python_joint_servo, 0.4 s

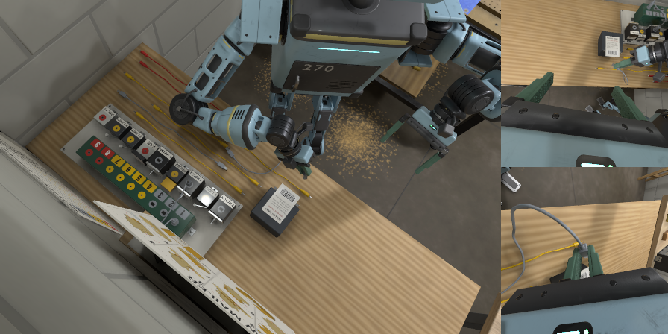R joints 54 39 -55 131 -126 77 -78, 374 -63 120, 27 51 -81, 38 72 58, 14. L joints 111 60 -75 135 -90 72 -147, 384 153 331, 42 -42 -81, -72 -70 -1, 110. Torso joints 500. Base. Camera 725 -305 1140, -33 6 -94, -3 100 7
right.servo_j([0.935, 0.683, -0.965, 2.281, -2.199, 1.345, -1.366])
right.gripper.move(0.014)
left.servo_j([1.941, 1.045, -1.306, 2.355, -1.562, 1.260, -2.566])
left.gripper.move(0.110)
torso.move(0.500)
base.move(0.000, 0.000, 0.000)

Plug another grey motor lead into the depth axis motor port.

right.servo_j([0.827, 0.883, -0.731, 2.291, -1.974, 1.257, -1.099])
right.gripper.move(0.000)
